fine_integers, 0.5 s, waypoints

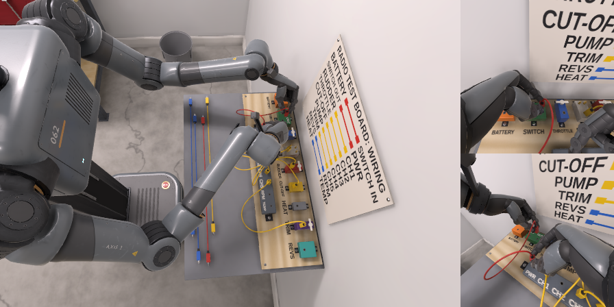R 603 106 91, -26 57 -78, 96 26 -13, 0, tips 16 36 123, 24 56 125, 6 45 63, -14 43 56. L 686 174 88, 6 -61 -79, -95 -27 13, 0, tips 16 -37 123, 24 -57 125, 6 -45 64, -14 -43 57. Base. Camera 418 -299 850, 7 38 -92, 100 -7 5
60317,10560,9056,-15692,-19613,-4010,0,1589,3627,12306,2433,5649,12513,560,4507,6282,-1357,4302,5645,68593,17350,8769,20943,-15117,5934,0,1601,-3731,12340,2442,-5750,12534,560,-4471,6351,-1357,-4298,5657,0,0,0

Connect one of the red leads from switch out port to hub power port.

60388,10541,7524,-15589,-19490,-4285,0,2191,4822,11906,2333,4353,12014,560,4509,6274,-1347,4306,5638,68613,17311,7727,20867,-14954,6152,0,2208,-5016,11943,2342,-4355,12032,560,-4473,6343,-1337,-4221,5615,1,0,-2
